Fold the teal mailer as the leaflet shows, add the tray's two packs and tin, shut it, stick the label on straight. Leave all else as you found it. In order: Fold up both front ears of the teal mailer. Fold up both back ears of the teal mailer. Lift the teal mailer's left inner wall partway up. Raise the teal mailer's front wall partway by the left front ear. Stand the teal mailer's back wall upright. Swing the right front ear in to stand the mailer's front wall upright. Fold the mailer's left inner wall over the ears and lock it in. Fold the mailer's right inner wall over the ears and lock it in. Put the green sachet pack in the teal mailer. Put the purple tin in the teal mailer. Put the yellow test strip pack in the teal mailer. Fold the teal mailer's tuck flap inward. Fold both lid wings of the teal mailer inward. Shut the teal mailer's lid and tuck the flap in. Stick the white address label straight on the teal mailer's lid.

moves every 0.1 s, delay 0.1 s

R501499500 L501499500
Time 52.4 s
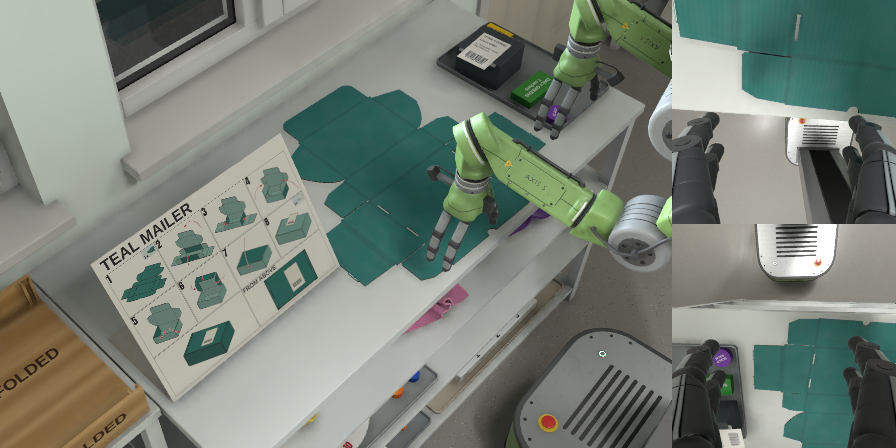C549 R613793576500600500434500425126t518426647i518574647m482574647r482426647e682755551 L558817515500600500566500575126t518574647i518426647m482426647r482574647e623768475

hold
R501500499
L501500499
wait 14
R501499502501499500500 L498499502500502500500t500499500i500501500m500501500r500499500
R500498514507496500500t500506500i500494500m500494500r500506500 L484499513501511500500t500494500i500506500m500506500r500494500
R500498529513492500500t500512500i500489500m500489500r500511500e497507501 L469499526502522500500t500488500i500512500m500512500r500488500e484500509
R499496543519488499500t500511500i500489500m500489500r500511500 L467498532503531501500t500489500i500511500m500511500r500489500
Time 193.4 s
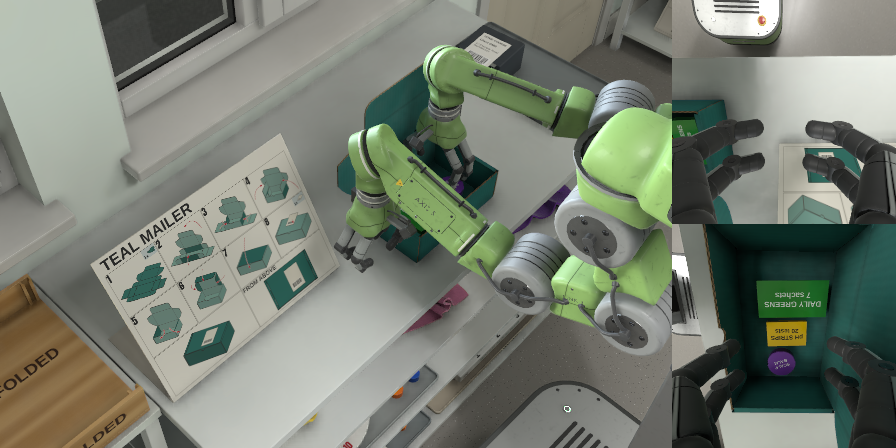C549 R550809557499600500421499562088t518448647i518552647m482553647r482448647e622750526 L515807497500600500428500431037t518527631i518474631m482474631r482527631e574764452

R521493509500469499500
R522495509500467500500
R522496509500467500500
R522497509500467499500
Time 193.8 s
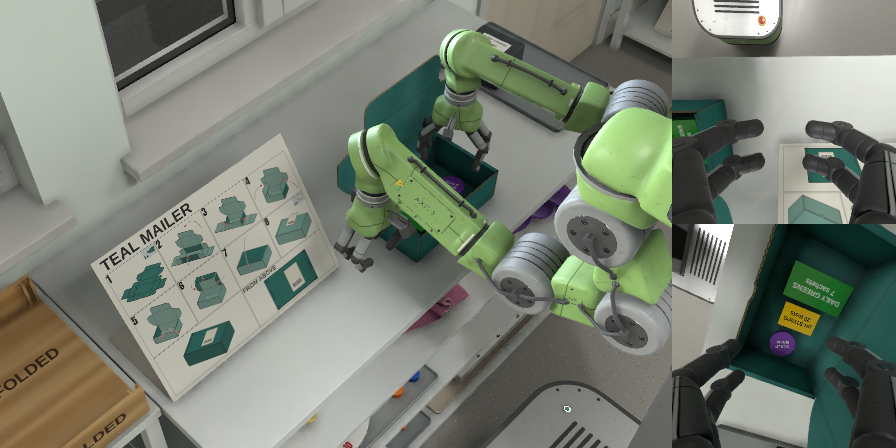C549 R559806561499600500402499520088t518448647i518552647m482553647r482448647e628752525 L515807498500600500428500431037t518527631i518474631m482474631r482527631e574764452

R522497509500466499500
R522497509500466499500
R522497509500467500500
R522497509500467500500
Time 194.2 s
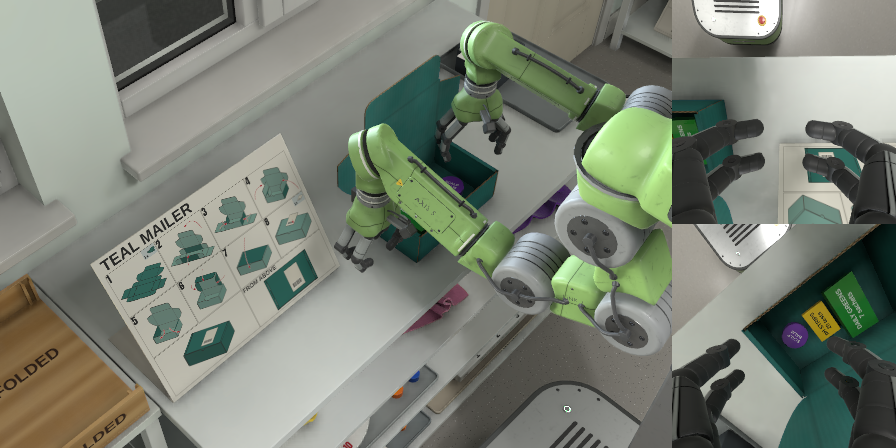C549 R568805565500600500405500469088t518448647i518552647m482553647r482448647e634755525 L515807498500600500428500431037t518527631i518474631m482474631r482527631e574764452

R523497509500467499500
R521497508500469499500
R513498505500480500500
hold
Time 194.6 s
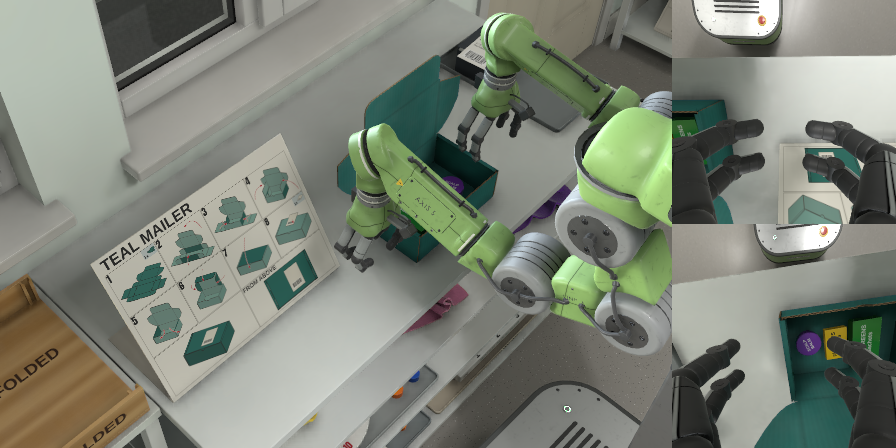C549 R577804569500600500429500430088t518448647i518552647m482553647r482448647e639757524 L515807498500600500428500431037t518527631i518474631m482474631r482527631e574764452

hold
R500500499
hold
hold
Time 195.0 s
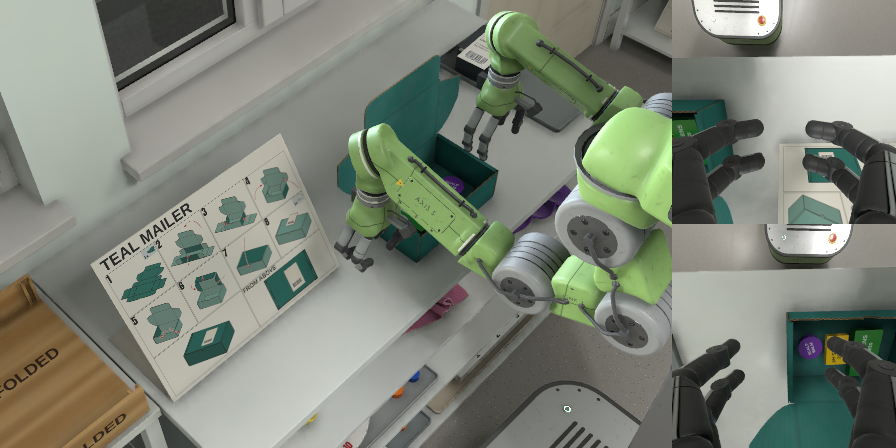C549 R577804569500600500431500428088t518448647i518552647m482553647r482448647e639757524 L515807498500600500428500431037t518527631i518474631m482474631r482527631e574764452

hold
R502499500
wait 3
Rt500499500i500502500m500501500r500499500
Rt500493501i500507501m500506501r500493501
Rt500489502i500514501m500514501r500486501
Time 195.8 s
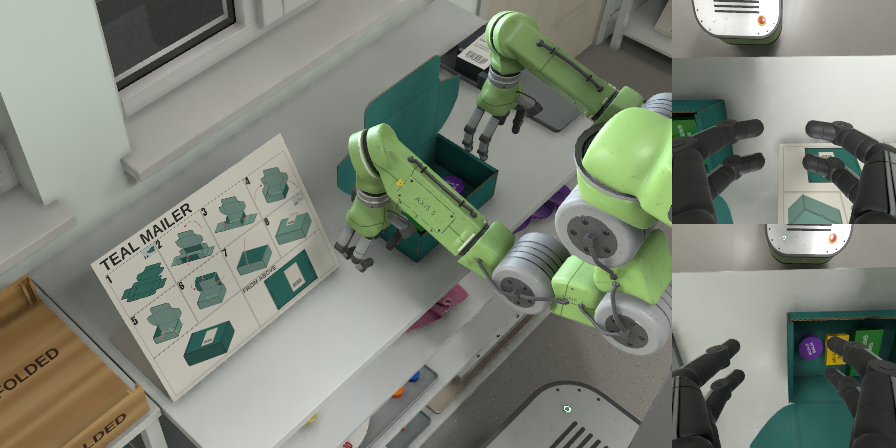C549 R577804569500600500431500428090t518447647i518553647m482553647r482447647e639757524 L515807498500600500428500431037t518527631i518474631m482474631r482527631e574764452

Rt500485501i500518500m500518500r500482500
Rt500486499i500514499m500514499r500486499
Rt500490498
hold
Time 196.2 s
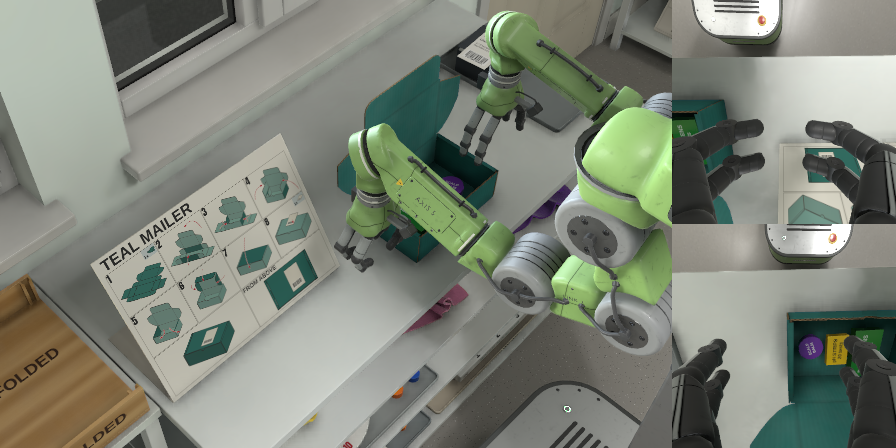C549 R577804569500600500431500428126t518429647i518573647m482573647r482427647e639757524 L515807498500600500428500431037t518527631i518474631m482474631r482527631e574764452

hold
hold
R502494506494508503500t500506500i500495500m500495500r500505500e498499508 L499493505503491494500e490494505
R503488513488517506500t500509500i500492500m500492500r500508500e498500508 L498486511506483488500e482487508
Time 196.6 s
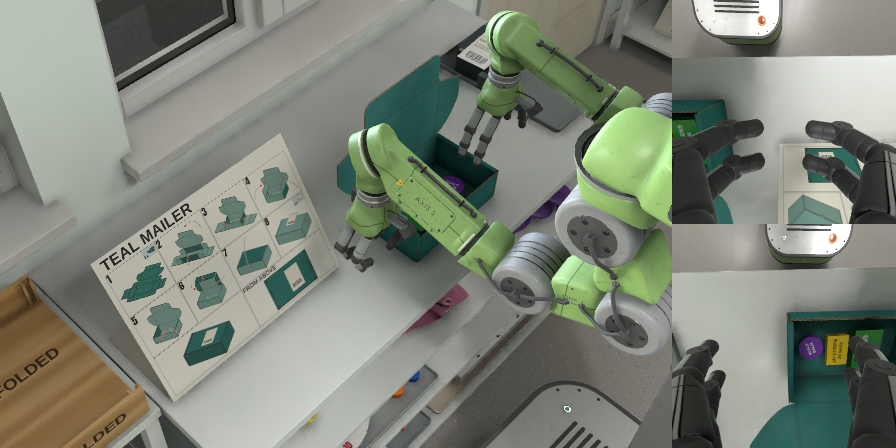C549 R577804569499600499430499429126t518426646i518574647m482574647r482426647e638757526 L515807498502600500429501429037t518527631i518474631m482474631r482527631e572763453

R503486516486520507500t500512500i500489500m500489500r500511500 L496484514507480487500
R503487516486519507500t500510500i500490499m500490499r500511499e499492519 L497485514507480487500e481488505
R504486515486519507500t500507500i500490499m500490499r500511499e500497519 L498484513508480486500e482492504
R504485515486519507500t500505500i500490500m500489500r500511500e502499518 L497483512508480486500e484493502
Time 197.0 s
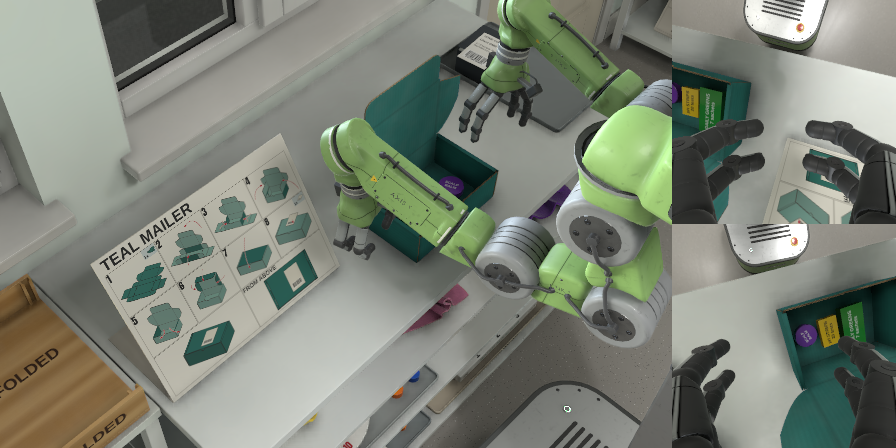C549 R578798575486597480414478455103t518440647i518560647m482560647r482441647e638755533 L514800504520597514456521413037t518527631i518474631m482474631r482527631e564757455

R503485515486520507500t500505500i500488500m500488500r500513500e503498518 L497483512508480486500e485494501
R503486514486520506500t500506500i500488500m500488499r500513498e502500510 L498485512507480486500e488494500
R502485514485519506500t500507500i500489495m500488494r500512493e502501508 L498484514507480486500e489494500
R500485513484519505500t500508500i500488489m500488489r500506496e502501510 L497483515506480485500e489495500
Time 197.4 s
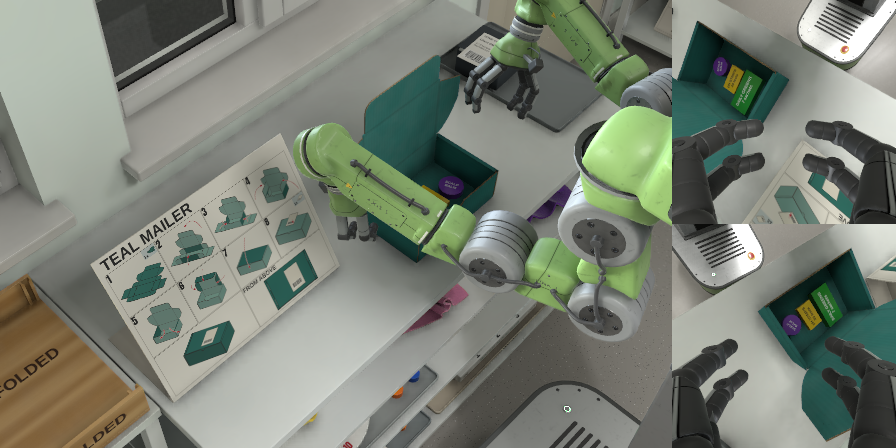C549 R579792582468589467408463489082t518447647i518546646m482545646r482456645e640754540 L513793511533589532490537408037t518527631i518474631m482474631r482527631e559754456

R497484513484518504500t500509499i500489486m500489487r500505494e501501510 L497482517505480484500e488495502
R494483512484518503500t500509494i500495492m500495492r500507490e500501510 L498481518504481484500e489497502
R490481511482517502500t500509491i500496494m500497495r500510490e500501509 L498480520503482483500e488495504
R487480509481516501500t500510487i500496497m500496497r500509493 L497479522502483482500
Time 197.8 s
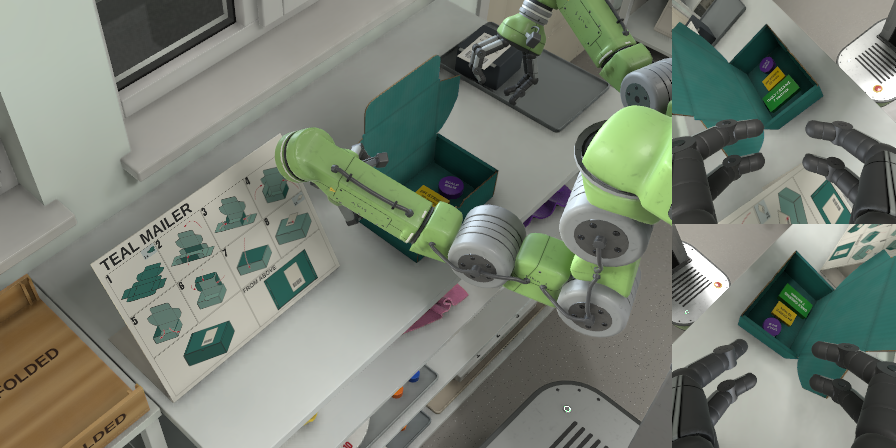C549 R576784587453577458412459524058t518459643i518534633m482533633r482467635e640754548 L512785519541577549527541413037t518527631i518474631m482474631r482527631e554752457

R482479507480515499500t500511489i500496498m500496498r500503497 L497478524500484481500
R478478505480514497500t500509493i500496499m500496499r500503499 L497477526498486479500e482488512
R474476504479512496500t500502501r500503499e493489510 L497476529497488478500e478490515
R471475503479511495500t500497505i500494498m500494498r500507498 L497476530496489478500e477491517
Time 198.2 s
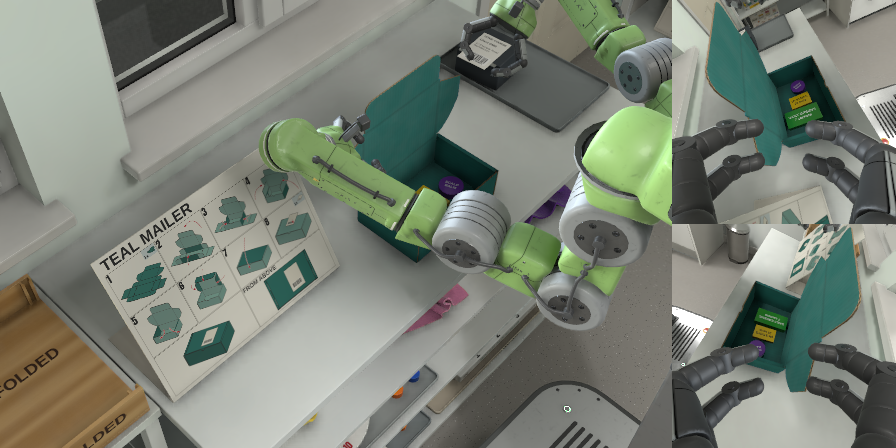C549 R567774590444564448420474554040t518472631i518529631m482528631r482473630e636746556 L510774531550564558556526422037t518527631i518474631m482474631r482527631e546746462

R470476502478510494500t500496500i500498500m500498500r500500501 L497475530496489478500e477494517
R472476501480509495500t500502497r500498501e483483518 L497476528496490480500e481493516
R484486499488506497500 L499486516498494487500
L501494505
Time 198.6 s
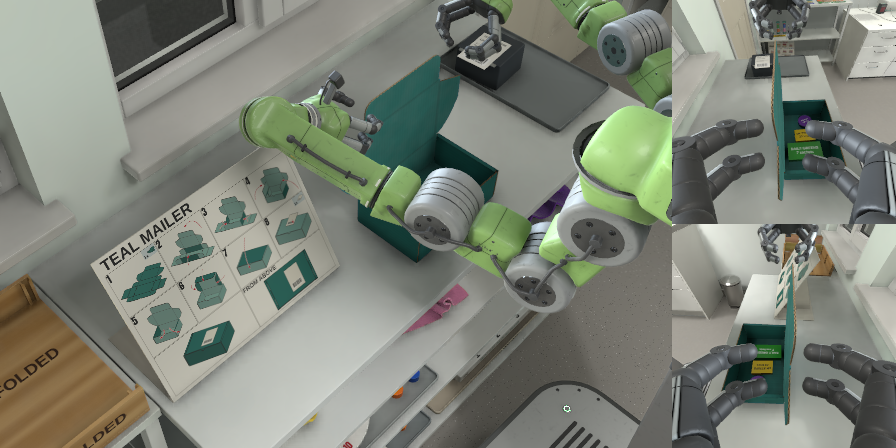C549 R554765591441551438427499568039t518470631i518526630m482526630r482474630e630739563 L509765544560551562571501430037t518527631i518474631m482474631r482527631e538742468

R502498498t500503499m500501500
R503499499500500501500t500502500
L501499498
hold
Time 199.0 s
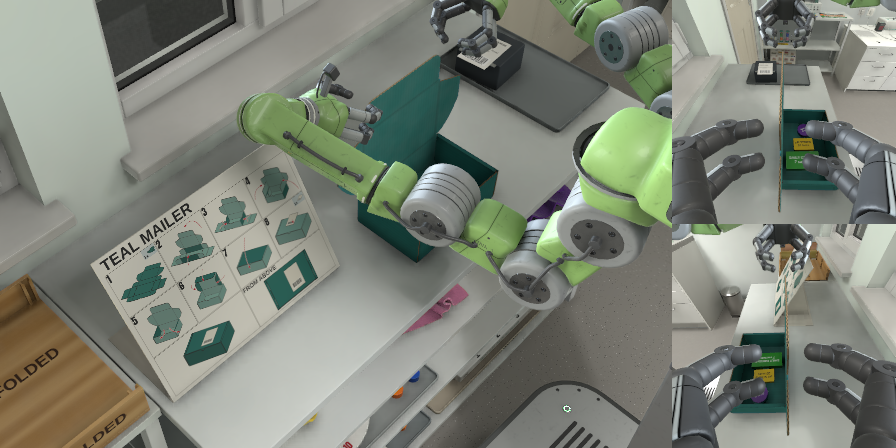C549 R554764591440550437428500569036t518473631i518526630m482527630r482473630e630739563 L509764544560550562572500431037t518527631i518474631m482474631r482527631e539743468

R500500499
hold
R498502494i500499500m500499500r500501500 L505502502t500499500i500501500m500501500r500499500
R492507488501500501500t500503499i500495499m500495499r500505499 L512508508t500496498i500506498m500506498r500494498
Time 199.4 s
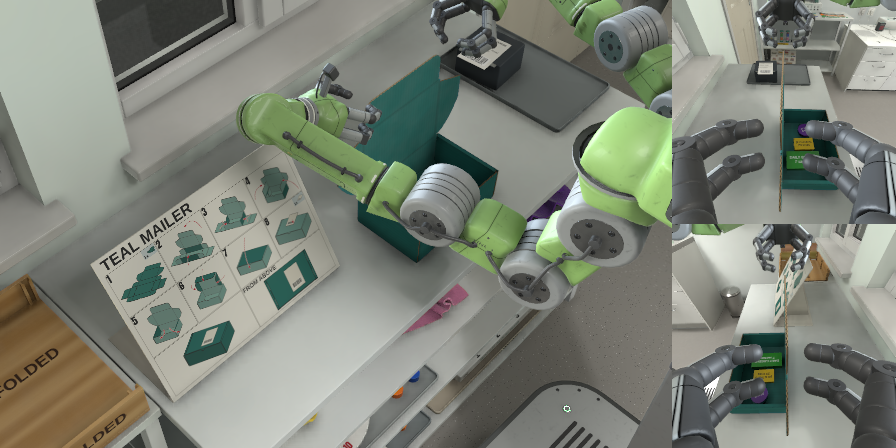C549 R554764591440550437428500569036t518473631i518526630m482527630r482473630e630740562 L509764545560550562572500431037t518527631i518474631m482474631r482527631e539743468

R488511483t500502500i500498500m500498500r500502500 L516511513501500501500t500495500i500505500m500505500r500495500
R487512482t500504500i500496500m500495500r500505500 L517512515i500504500m500504500r500496500
R487511484t500509500i500496500m500491500r500504500 L515511513t500492501i500504501m500504501r500496501
R490509487501500501500t500509500i500496500m500495500r500505500 L512509510t500492500i500505500m500504500r500496500
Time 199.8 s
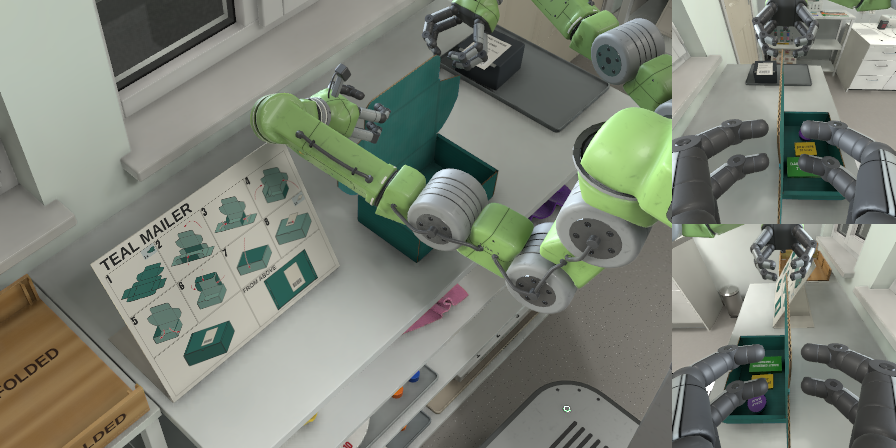C549 R548769584440550438428499569029t518477631i518522630m482522630r482478630e628745558 L515769550560550563572501431027t518521631i518479630m482479630r482521630e543748470

R492507489t500502500i500496500m500495500r500505500 L510507509t500498499i500505500m500505500r500495500
R493506490t500501500i500496501m500496501r500504501 L510506508500500501500t500499500i500505500m500505500r500495500
R495504492t500501500i500496500m500496500r500505500 L508504505501500501500t500499500i500505500m500505500r500495500
R499502496501501501500t500503500i500495500m500495500r500505500 L505502501502500502500t500497500i500505500m500505500r500495500
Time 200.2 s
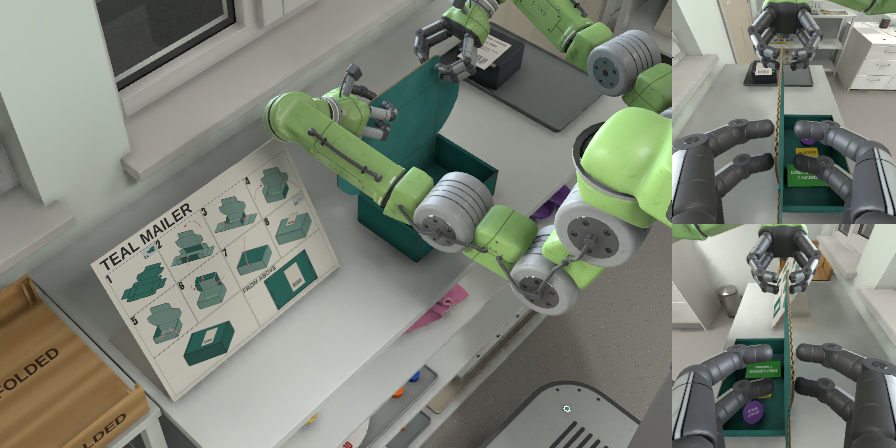C549 R544772580440550438428498569018t518483631i518517631m482516631r482483631e627748555 L519773554560550563572501430016t518516631i518485630m482485630r482516630e545751471

R503501496506501506500t500503500i500495500m500495500r500505500 L504500497506500506500t500497500i500505500m500505500r500495500
R508501492513500514500t500504500i500495500m500495500r500505500 L508501492513500513500t500496500i500505500m500505500r500495500
R512502489517499519500t500504500i500495500m500495500r500505500 L511501489517500518500t500496500i500505500m500505500r500495500
R513501488518500520500t500504500i500495500m500495500r500505500 L512502488519500520500t500496500i500501500m500505500r500495500
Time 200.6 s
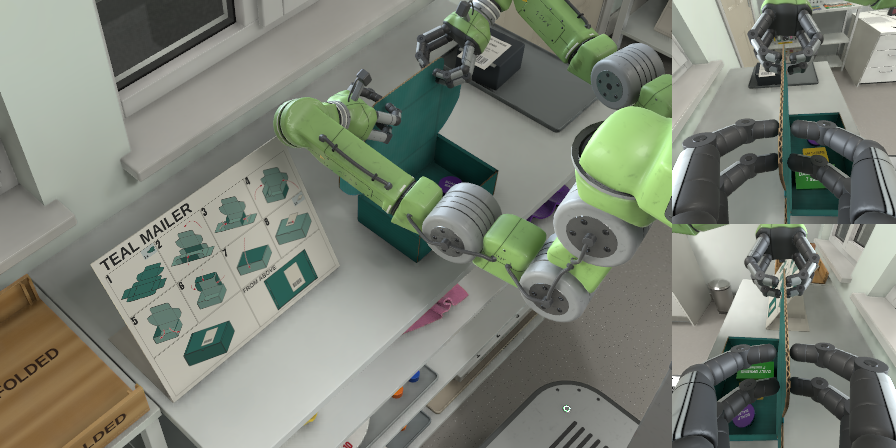C549 R545774578432549445430479568008t518487631i518512631m482510631r482489631e633757548 L521774553553549569570521432006t518512631i518490631m482490630r482510631e553759465

R511503490519500520500t500504500i500499500m500495500r500500499 L511504490519500520500t500496500m500505500r500500499
R509506491519500520500t500504500i500500499r500500499 L510506491519500519500t500496500i500500499r500500499
R508508491518499519500t500504500i500500499 L509508492519501519500t500496500m500499500
R508510491518499519500t500500499i500498499m500499499 L509510492519501519500t500500499i500504498m500502499r500496498
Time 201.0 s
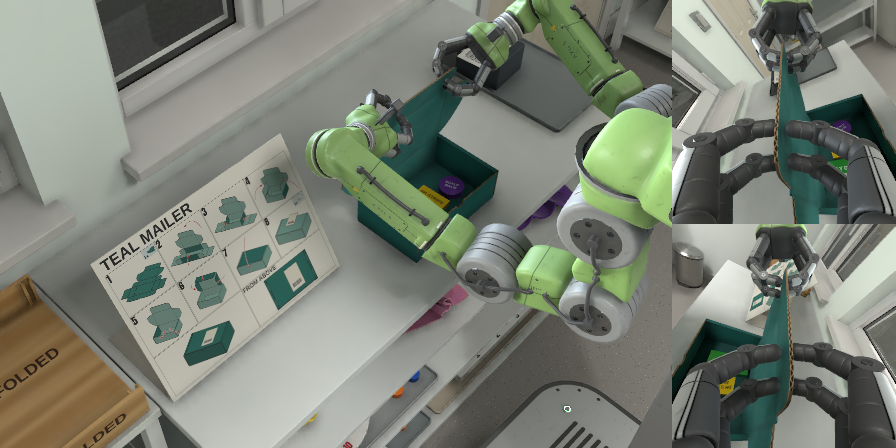C549 R550775574419541459442441557004t518492631i518513631m482505631r482488631e643769536 L526775549539541583559558444004t518507631i518487632m482494631r482512631e565770455

R508511492519500520500t500501498i500493497m500496497r500506497 L509511492519500519500t500499498i500510495m500506496r500491496
R508512492519500520500t500503497i500488495m500492495r500510495 L508512492519500520500t500496496i500514492m500511493r500487493
R508512493518499520500t500506496i500485492m500488492r500514492 L507513493519501520500t500495496i500516491m500512492r500485492
R507513494518499520500 L506513494519501519500i500513493r500486492
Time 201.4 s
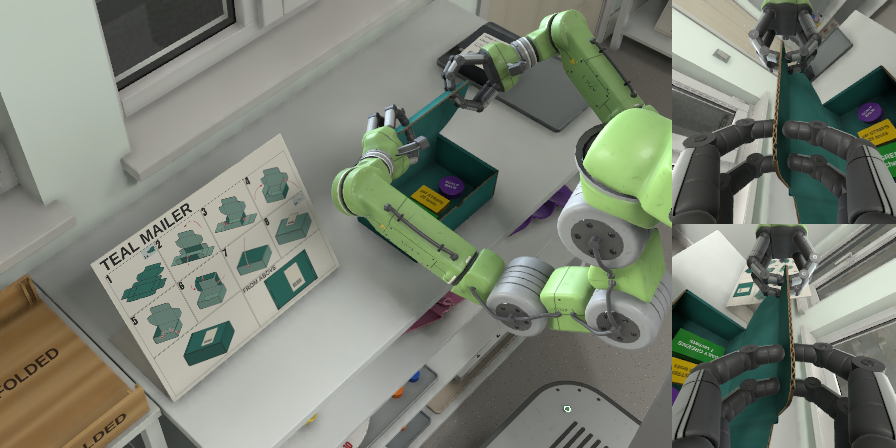C549 R553778570409526468463414535000t518494629i518509630m482504630r482489631e650779525 L529778546529526592536586464000t518505629i518490630m482495630r482510631e576779448

R506514495519500520500i500489493 L505514494519500519500t500495497
R506515495519500519500r500511493 L505515495519500519500i500511494r500488493
R505515496518500519500t500506496i500490494 L504516496519500519500i500510494
R503516498517499519500r500510494 L502516497518500519500
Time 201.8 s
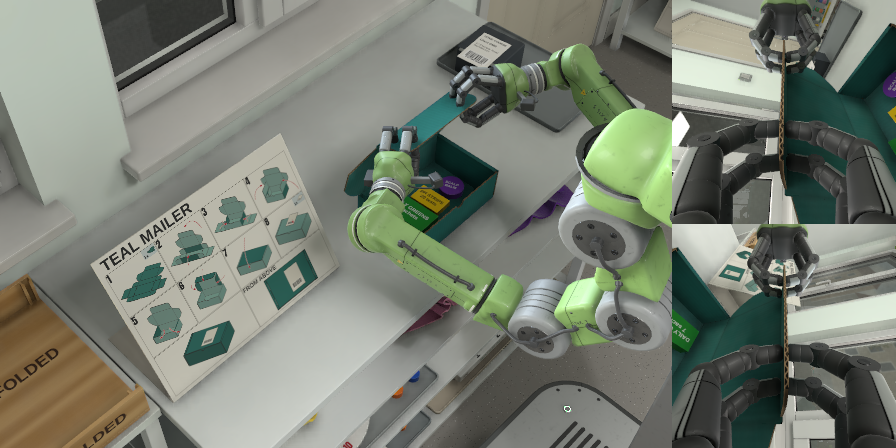C549 R555782568404507473491401507000t518494629i518508630m482506630r482491630e655785519 L532782543524506597508599492000t518506629i518492630m482494630r482509631e583785444

R502516499517499519500 L501516498518500519500
R501516500518500519500 L500516500519501518500
R500516501518500519500 L499516500518501518500
R499516501516499518500 L499516501517500517500
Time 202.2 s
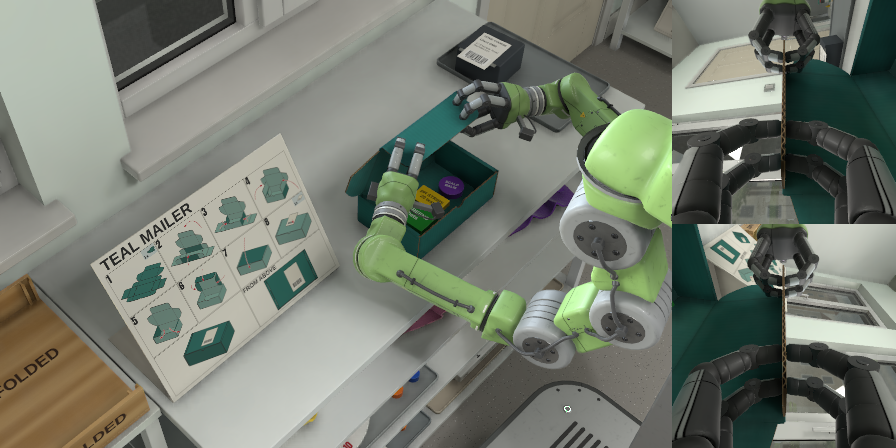C549 R556787567405486472520404479000t518493629i518508630m482507631r482493630e654789520 L533787542526486596479596520000t518506629i518492630m482493630r482507630e582790444

R499515502515499517500i500491494m500485491r500507495 L499515502516500517500r500492494
R498514502515499516500 L498514502515501516500
R498510502507499507500 L498510502507501507500
R499502502492499492500 L498502502493501492500
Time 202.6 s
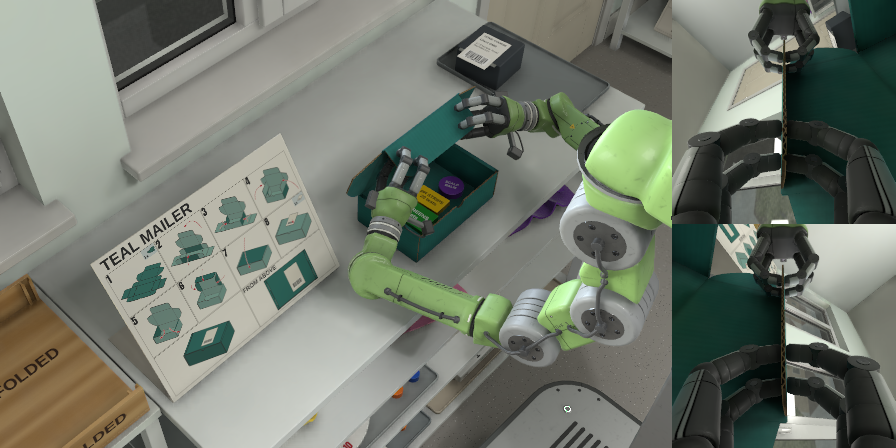C549 R556790567411470466543420458000t518493629i518508630m482508631r482493629e651791525 L532790542531470590456580541000t518506629i518492630m482492631r482506630e577792447

R500495500483499483500t500503498i500496497m500492496r500503498e509502487 L500495500483501482500t500497498i500505497m500508496r500496498
R501491499480499480500t500501500i500499500m500499500r500501500e509501486 L501490499481500479500t500501500i500501500m500501500r500499500
R501490500479499479500t500499500i500501500m500501500r500499500 L501489499481500479500i500499500m500499500r500501500
R500490501479500479500t500498500i500501500m500501500r500498500 L499489501480501479500t500502500i500498500m500499500r500502500
